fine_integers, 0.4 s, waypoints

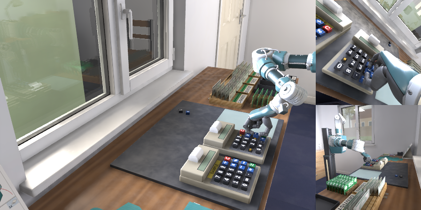R 406 -51 820, 0 0 -100, 94 -35 0, 7, tips 18 30 107, 19 60 109, 7 45 63, -11 42 56, -22 42 51. Base. Camera 656 982 1413, 13 -90 -42, -99 -13 -1
40609,-5111,82044,-25822,-17889,17,724,1798,3039,10738,1866,6044,10925,651,4482,6286,-1055,4245,5584,-2197,4174,5101,0,0,0

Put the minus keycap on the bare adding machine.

40851,-5257,81517,-25880,-17353,-440,0,1765,3627,10418,1985,5181,10492,653,4487,6281,-1078,4272,5553,-2152,4171,5098,5,14,-1
